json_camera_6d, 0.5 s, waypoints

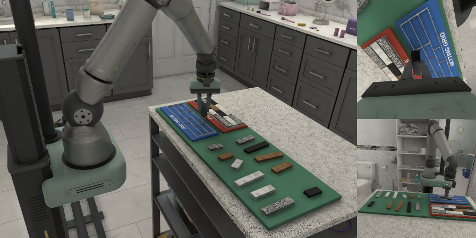R 97 -41 1253, -2 87 48, -100 1 -7, 22. Base. Camera 643, 2 -87 -49
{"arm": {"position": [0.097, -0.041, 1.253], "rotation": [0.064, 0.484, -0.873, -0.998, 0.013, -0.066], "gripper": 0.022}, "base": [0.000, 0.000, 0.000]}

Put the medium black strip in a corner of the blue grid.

{"arm": {"position": [0.035, -0.075, 1.331], "rotation": [0.371, 0.460, -0.806, -0.928, 0.163, -0.334], "gripper": 0.000}, "base": [0.000, 0.000, 0.000]}
